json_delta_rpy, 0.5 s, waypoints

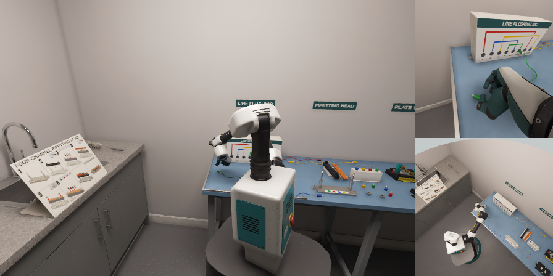R 481 -542 72, 47 -13 -87, -23 -97 3, 6, tips 18 32 106, 18 62 108, 6 43 74, -10 41 66, -21 39 60. Base. Camera -166 594 746, 52 -78 -34, -84 -55 0

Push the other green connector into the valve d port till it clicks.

{"arm": {"position": {"x": 1.1, "y": 0.8, "z": -0.9}, "rotation": {"roll": 0.3, "pitch": 0.3, "yaw": 0.1}, "grip": 0.08, "thumb": {"thumb_x": 0.0, "thumb_y": -2.0, "thumb_z": 0.0}, "index": {"index_x": 0.0, "index_y": 1.5, "index_z": 0.0}, "middle": {"middle_x": -0.1, "middle_y": 0.1, "middle_z": 0.2}, "ring": {"ring_x": 0.0, "ring_y": 0.0, "ring_z": -0.5}, "little": {"little_x": 0.2, "little_y": 0.0, "little_z": 0.1}}, "base": {"forward": -3.7, "left": -1.8, "turn_left": 0.5}}
